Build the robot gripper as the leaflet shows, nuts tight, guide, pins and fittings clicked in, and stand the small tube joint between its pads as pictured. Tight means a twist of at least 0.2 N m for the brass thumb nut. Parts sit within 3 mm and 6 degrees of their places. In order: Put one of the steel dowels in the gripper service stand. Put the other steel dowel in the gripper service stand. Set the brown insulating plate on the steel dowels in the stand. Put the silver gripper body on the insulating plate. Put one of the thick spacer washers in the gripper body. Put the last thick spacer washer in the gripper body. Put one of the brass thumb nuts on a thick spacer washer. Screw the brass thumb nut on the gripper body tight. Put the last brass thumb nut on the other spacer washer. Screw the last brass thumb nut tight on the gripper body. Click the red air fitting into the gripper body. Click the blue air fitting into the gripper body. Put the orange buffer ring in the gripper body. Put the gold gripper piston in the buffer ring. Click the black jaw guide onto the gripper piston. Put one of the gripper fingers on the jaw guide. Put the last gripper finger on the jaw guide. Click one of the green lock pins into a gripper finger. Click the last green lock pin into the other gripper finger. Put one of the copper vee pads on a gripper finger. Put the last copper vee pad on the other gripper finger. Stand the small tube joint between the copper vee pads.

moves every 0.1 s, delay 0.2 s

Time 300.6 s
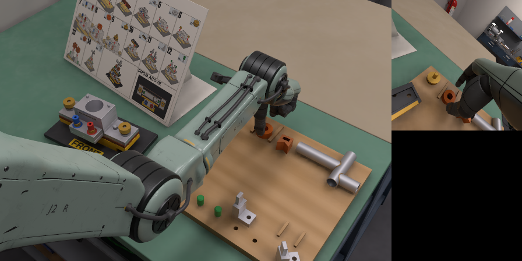C548 R534692435500600500553500585031t520522649i520591650m508552590r487548580e472629337

hold
R499506501
R497512501500499500500
R498513500
R499510500
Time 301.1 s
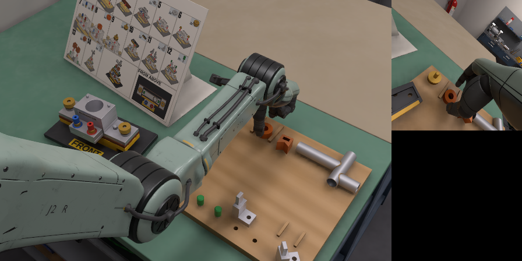C548 R533694435500600500552500585031t520522649i520591650m508552590r487548580e471629337

R500506499
hold
hold
Rt500503500i500497500
Rt500506500i500493500
Rt500506500
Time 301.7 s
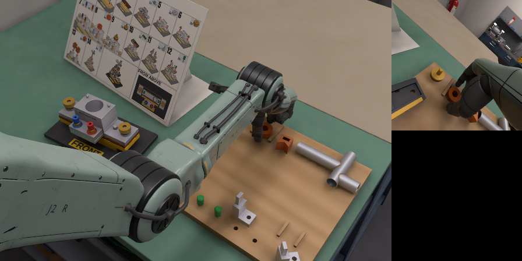C548 R533698435500600500552500586031t520522649i520591650m508552590r487548580e472629337

Rt500505500i501493500
Rt500504500i501493500
Rt499500500i500498500
Rt500503499i500495499m500500499
Rt501508498i501492498m500500496r500500497
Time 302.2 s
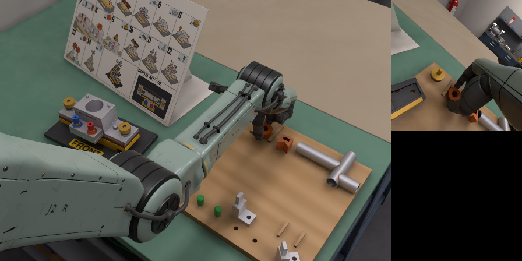C548 R533698435500600500552500586021t520528649i520583651m508552590r487548580e472629337

Rr500500496
Rt501509499i501491498m500500496
Rm500500496r500500497
Rm500500496r500500497
Rm500500496r500500497
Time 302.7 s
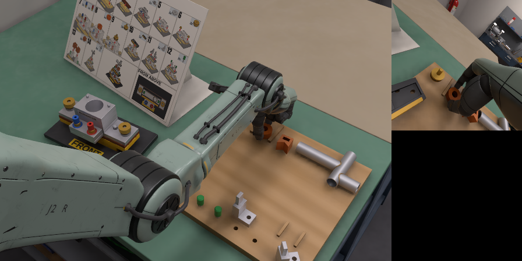C548 R533698435500600500552500586019t519528649i520581650m508553586r487548576e472629337

Rm500500496r500501497
R500497501m500500496r500501497
R500495501
R500492500m500501497r500501497
R498490499
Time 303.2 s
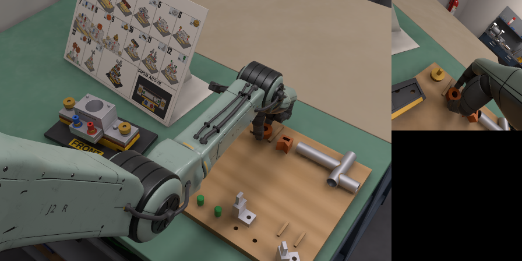C548 R533698435500600500552500586019t519528649i520581650m508553579r487549571e472629337

R491487500
R480485500r500502499
R466483500
R455481500
R450481500500500500500
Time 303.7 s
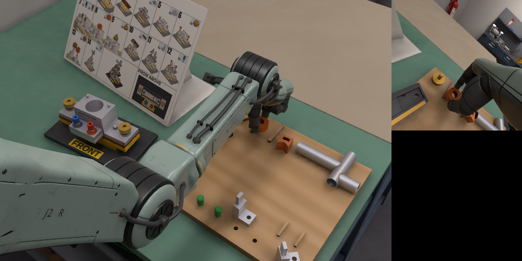C548 R529691435500600501552499586020t519528649i520581650m508554576r487551568e468631335

R448482500
R448482500
R448482501
R448483501
R447483501
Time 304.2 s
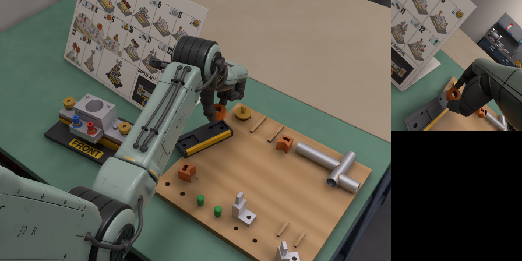C548 R502681435501600501552498585020t519528649i520581650m508554576r487552568e455639329

R447484501
R447485501500500501500
R447487500
R446488500
R446489501
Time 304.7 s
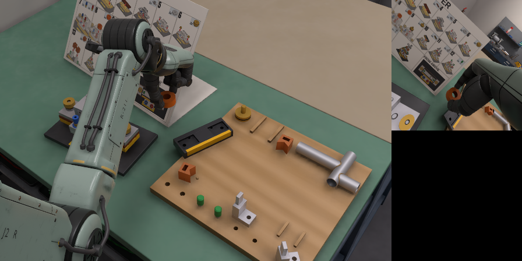C548 R473672436501600502552498585020t519528649i520581650m508554576r487552568e444641327

R446491501
R450497501
R456506500
R470515500
R485520500
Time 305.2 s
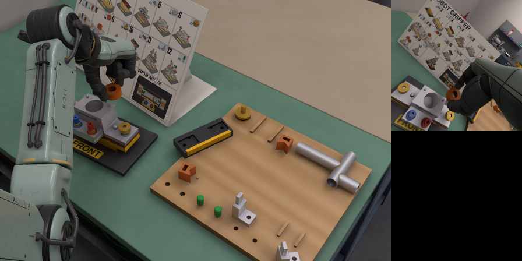C548 R444667436500600502552498585020t519528649i520581650m508554576r487552568e434641327

R495514500
R499505500
hold
hold
R499502500
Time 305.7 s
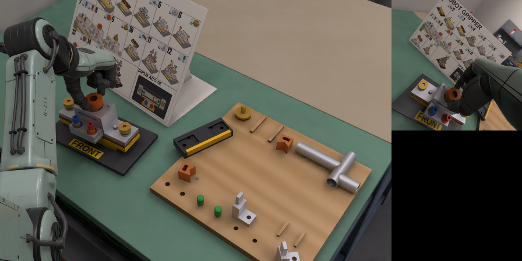C548 R436674437500600501552499585020t519528649i520581650m508554576r487552568e432642326

R498504500
R499504500
R500503500
R500503500
R500503500
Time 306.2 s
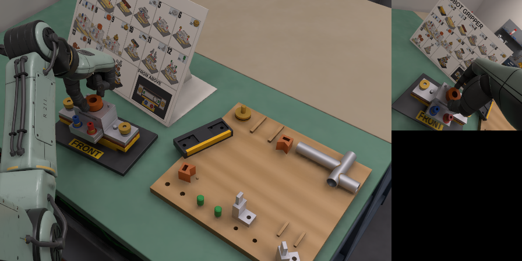C548 R435675437500600501552499585020t519528649i520581650m508554576r487552568e432642325

R500502500
hold
hold
Rt502507499i501494499
Rt500502500i500498500
Rt500499500i500501500
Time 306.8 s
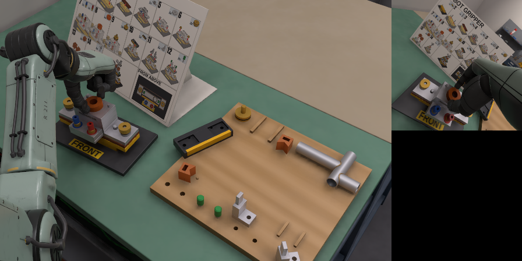C548 R435676437500600501552499585020t519528649i520581650m508554576r487552568e432642325

hold
Rt500499500i500501500
Rt500499500
Rt500497500i500503500
Rt500496500i500505500m500499504r500498503
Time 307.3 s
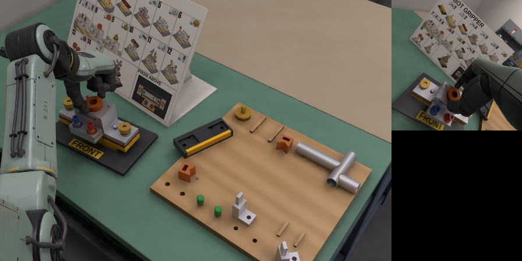C548 R435676437500600501552499585022t520527649i520583651m508554576r487552568e432642325

Rt500498500m500498508r500499506
Rm500498509r500499506
Ri500500499m499500508r500499507
Rm499501505r500498505
Rt500501500m500500503r500498504
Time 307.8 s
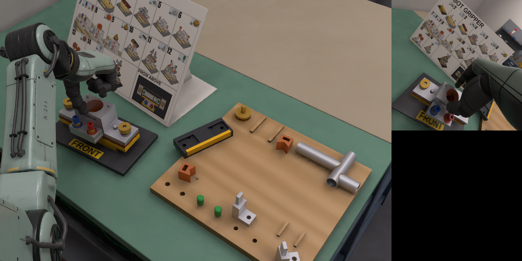C548 R435676437500600501552499585027t519524649i520588651m508552583r487551573e432642325

Rm500501502r500499502
Rr500500502
hold
hold
R501491500t500505499i500498500
R505481500t500506499i500494500
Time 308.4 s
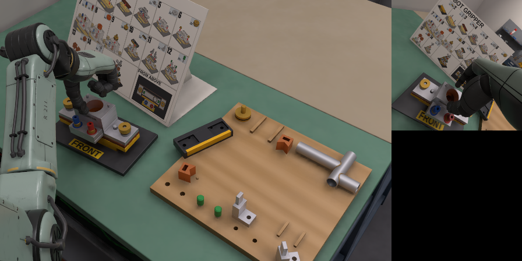C548 R435676437500600501552499585027t520524649i520588650m508553589r487548580e432642325

R517476502t500505500i500491501
R529477504t500503500i500496500
R540480506t500503500i500496500
R546483507t499500500i500497500
R549485507t500503499i501493499m500500498r500500498
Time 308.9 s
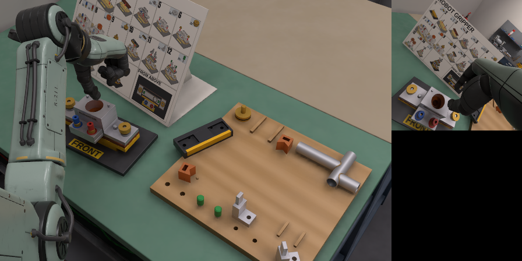C548 R444666438500600501552499585017t520530649i520581650m508553589r487549580e434641328

R549486507t500502500i500499500m500499500r500500499
R548486507m500500501r500500501
R548487507r500500501
R549489507
R549492507
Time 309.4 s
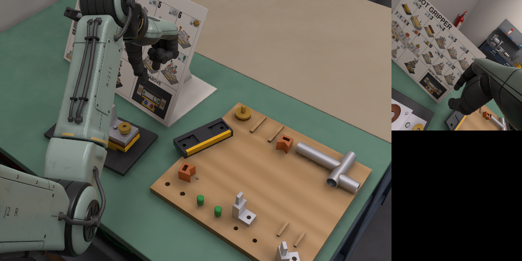C548 R471658441500600501552499585013t520533648i521578650m508552589r487548580e444637335

R546502506
R542513506
R539525506
R538531506500501499500
R537535505
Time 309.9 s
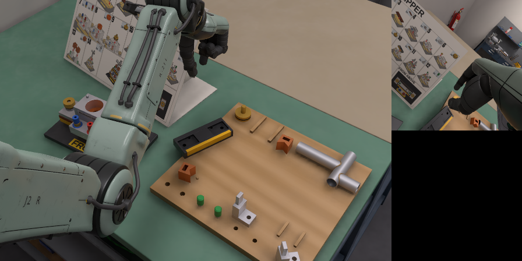C548 R496659445499600501552500585013t520533649i520578650m508553590r487549580e455632340

R536535505
R535536505
R533536505
R526532504
R518526503
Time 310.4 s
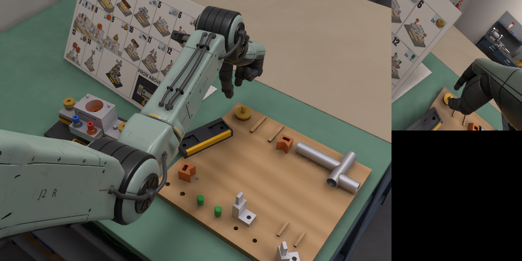C548 R517678447499600500552501585013t520533649i520578650m508553590r487549580e464628343

R508515501
R502505500
hold
hold
hold
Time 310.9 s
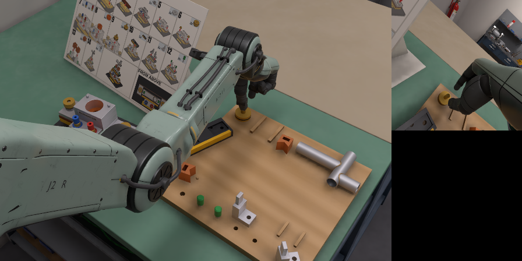C548 R524688448500600500553500585013t520533649i520578650m508553590r487549580e469624345

hold
R496506501500499500500
R493511502
R494514502
R498513501500500500500
